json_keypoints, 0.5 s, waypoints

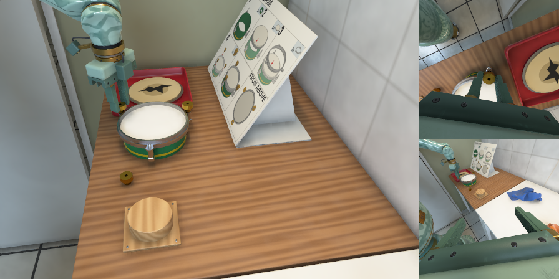R 361 -187 276, 35 81 -47, 94 -34 11, 110. L 341 537 78, 1 1 -100, 43 90 1, 27. Base. Camera 570 -143 504, -1 79 -62, 100 2 0
{"right": {"points": [319.1, -284.0, 332.4, 299.8, -164.8, 268.9, 421.5, -208.4, 283.2]}, "left": {"points": [340.4, 535.6, 198.5, 351.6, 558.3, 78.8, 331.4, 515.4, 78.2]}, "base": [0.0, 0.0, 0.000]}

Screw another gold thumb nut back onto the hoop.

{"right": {"points": [319.1, -284.0, 332.3, 299.9, -164.8, 268.8, 421.5, -208.4, 283.1]}, "left": {"points": [340.0, 535.1, 198.0, 351.6, 550.4, 78.3, 330.7, 522.0, 77.8]}}
